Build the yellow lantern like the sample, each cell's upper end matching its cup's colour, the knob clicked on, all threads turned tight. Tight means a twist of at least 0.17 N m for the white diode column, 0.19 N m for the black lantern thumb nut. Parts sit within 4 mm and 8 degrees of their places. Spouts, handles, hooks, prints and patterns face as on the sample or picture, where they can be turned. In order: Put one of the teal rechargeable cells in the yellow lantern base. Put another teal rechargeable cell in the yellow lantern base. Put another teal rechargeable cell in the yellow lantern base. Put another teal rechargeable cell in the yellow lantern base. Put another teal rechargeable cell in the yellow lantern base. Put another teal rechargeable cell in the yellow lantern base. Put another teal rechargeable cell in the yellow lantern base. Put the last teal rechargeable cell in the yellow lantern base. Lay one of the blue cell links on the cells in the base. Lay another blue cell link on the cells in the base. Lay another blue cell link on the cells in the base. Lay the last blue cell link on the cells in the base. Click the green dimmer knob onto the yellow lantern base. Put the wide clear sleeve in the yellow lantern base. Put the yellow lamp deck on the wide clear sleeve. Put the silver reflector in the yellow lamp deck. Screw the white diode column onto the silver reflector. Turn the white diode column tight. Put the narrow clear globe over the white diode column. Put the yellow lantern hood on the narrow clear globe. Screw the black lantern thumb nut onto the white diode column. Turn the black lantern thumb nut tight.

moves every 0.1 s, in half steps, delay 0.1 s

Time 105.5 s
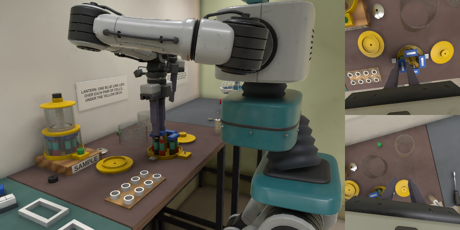C514 R499553517489599513579501561041e567475549 L492570461500600500550500586024e462487394

R511514547504464502500
R509518543505464504500
R508524537505466504500
R505528529504470502500
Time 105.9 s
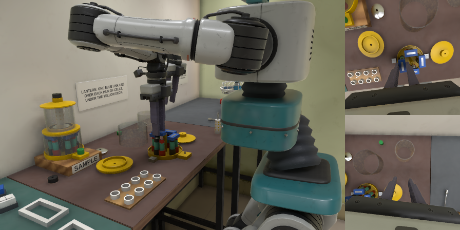C514 R501557528483598512560500580041e577480554 L492570461500600500550500586024e462488394

R502518515501482502500
R500506504
hold
hold
L500512500
